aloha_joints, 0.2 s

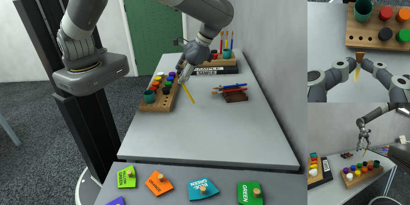R joints 14 56 65 105 -64 97 -80, 385 242 158, -46 -18 -87, -45 89 5, 6, tips 0 -16 175, 30 95 176, 0 13 177, -30 95 176. Torso joints 778. Base. Camera 827 -374 530, -61 59 -53, 75 65 -14
[0.237, 0.973, 1.135, 1.824, -1.121, 1.695, -1.395, 0.04, 0.000, -0.016, 0.175, 0.030, 0.095, 0.176, 0.000, 0.013, 0.177, -0.030, 0.095, 0.176, 0.778, 0.000, 0.000, 0.000]

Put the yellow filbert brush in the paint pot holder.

[0.191, 0.996, 1.092, 1.783, -1.099, 1.857, -1.455, 0.00, 0.000, -0.009, 0.173, 0.030, 0.095, 0.176, 0.000, 0.003, 0.173, -0.030, 0.095, 0.176, 0.779, 0.000, 0.000, 0.000]
